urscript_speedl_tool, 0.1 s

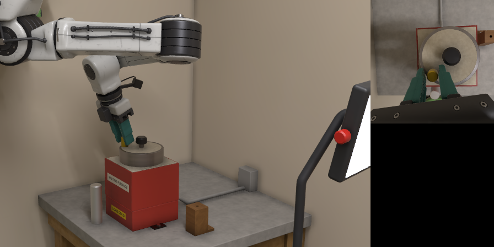R -163 481 1654, 25 94 23, 69 -1 -72, 27. Base. Camera 713, 0 26 97, 100 -1 0

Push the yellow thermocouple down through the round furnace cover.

speedl(in_tool([0.035, 0.001, -0.094, 0.00, 0.00, 0.00]), a=5)
rq_move(181)
set_base([0.000, 0.000, 0.00])
